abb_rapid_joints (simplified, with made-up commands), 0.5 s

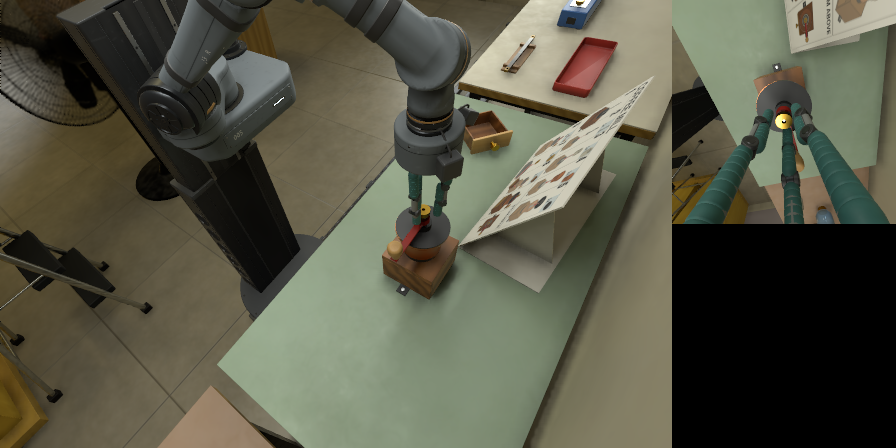R joints 42 -63 40 89 -16 59 68, 565 50 219, 1 0 -100, 88 47 1, 34. Torso joints 858. Base. Camera 754 -335 759, -46 40 -80, 78 61 -15
MoveAbsJ [41.5,-63.4,39.6,89.4,-16.1,58.8,68.4], v10, fine, tool0;
g_MoveTo 33.6;
Set_torso [857.6];
Set_base [0.0,0.0,0.0];

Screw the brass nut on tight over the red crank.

MoveAbsJ [40.4,-61.9,39.3,90.0,-15.8,58.7,4.1], v20, fine, tool0;
